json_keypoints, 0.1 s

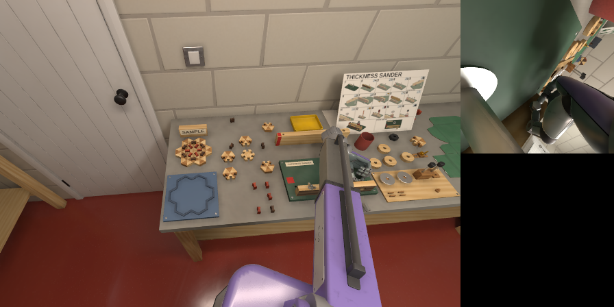R 627 -175 45, -87 -40 -28, 48 -81 -34, 1, tips 18 32 104, 18 63 105, 7 33 77, -9 30 69, -18 31 62. Base. Camera 27 196 831, 57 20 -80, 33 -94 0
{"arm": {"points": [731.3, -126.7, 78.6, 621.5, -166.4, 49.0, 631.7, -183.5, 41.7], "thumb": [17.9, 31.8, 104.1], "index": [18.2, 62.7, 104.7], "middle": [6.9, 33.3, 77.0], "ring": [-8.5, 29.6, 69.3], "little": [-17.8, 31.0, 61.8]}, "base": [0.0, 0.0, 0.000]}

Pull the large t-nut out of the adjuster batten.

{"arm": {"points": [736.9, -124.5, 78.7, 627.3, -164.6, 48.9, 637.1, -181.0, 42.0], "thumb": [17.6, 33.3, 102.8], "index": [18.7, 59.4, 103.0], "middle": [6.9, 33.4, 77.3], "ring": [-8.0, 30.0, 68.0], "little": [-17.0, 31.1, 62.4]}, "base": [-0.2, 0.0, 0.000]}
